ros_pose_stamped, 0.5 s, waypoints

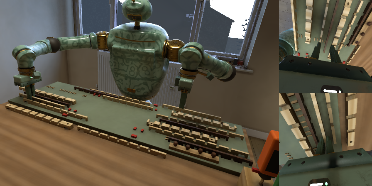R 605 -361 815, 0 0 -100, 100 -1 0, 7. L 480 365 904, 0 0 -100, 100 0 0, 30. Base. Camera 1196 416 1231, -87 -30 -39, -36 93 8
right_pose: {position: {x: 0.6051, y: -0.3609, z: 0.8151}, orientation: {x: -0.710, y: -0.704, z: -0.001, w: 0.000}}
right_gripper: {position: 0.0068}
left_pose: {position: {x: 0.4795, y: 0.3651, z: 0.9043}, orientation: {x: -0.706, y: -0.708, z: 0.000, w: 0.001}}
left_gripper: {position: 0.0303}
base: {forward: 0.0000, left: 0.0000, turn_left: 0.000}

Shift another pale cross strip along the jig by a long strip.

right_pose: {position: {x: 0.6051, y: -0.3610, z: 0.8109}, orientation: {x: -0.708, y: -0.707, z: -0.001, w: 0.001}}
right_gripper: {position: 0.0188}
left_pose: {position: {x: 0.4796, y: 0.3652, z: 0.9042}, orientation: {x: -0.706, y: -0.708, z: 0.000, w: 0.001}}
base: {forward: -0.0001, left: 0.0001, turn_left: 0.000}
